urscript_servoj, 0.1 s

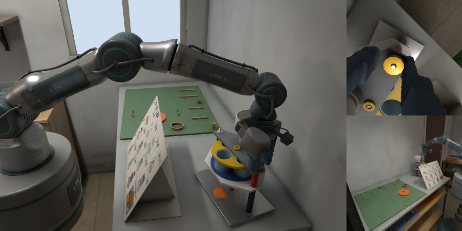R joints 15 58 50 0 72 -131, 745 -188 219, 0 0 -100, -90 -44 0, 39. Torso joints 243. Base. Camera 424 -748 733, 12 86 -49, 99 -15 -1
servoj([0.2573, 1.0193, 0.8656, 0.0013, 1.2541, -2.2813])
rq_move(143)
set_torso([0.243])
set_base([0.000, 0.000, 0.0000])

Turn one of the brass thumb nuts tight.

servoj([0.2559, 1.0240, 0.8556, 0.0018, 1.2603, -2.2804])
rq_move(254)
